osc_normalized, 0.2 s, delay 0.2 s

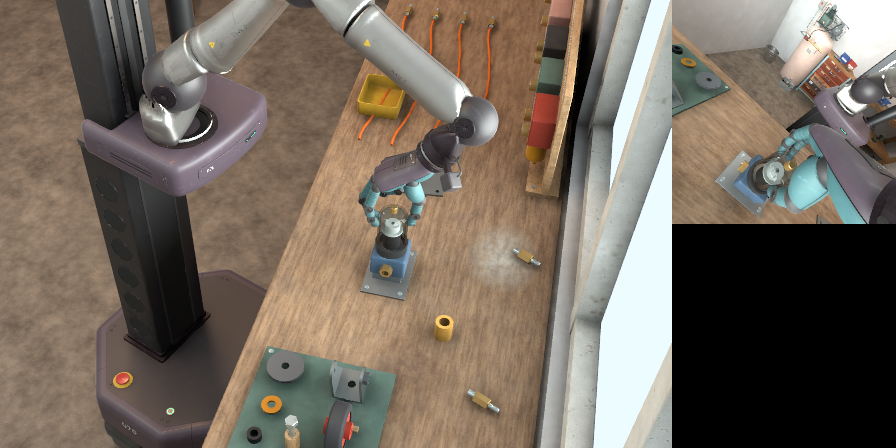R 528 14 137, 1 0 -100, -89 -47 -1, 44, tips 15 16 124, 24 75 125, 6 74 124, -10 40 58, -21 40 53. Base. Camera 1037 -911 1179, -39 58 -71, 82 57 1

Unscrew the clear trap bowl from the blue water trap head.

[0.001, 0.003, 0.000, 0.001, 0.000, 0.279, 0.40, 0.000, 0.000, 0.000, 0.000, 0.000, 0.000, 0.000, 0.000, 0.000, -0.006, 0.004, -0.004, 0.000, 0.000, 0.000, 0.000, 0.000, 0.000]
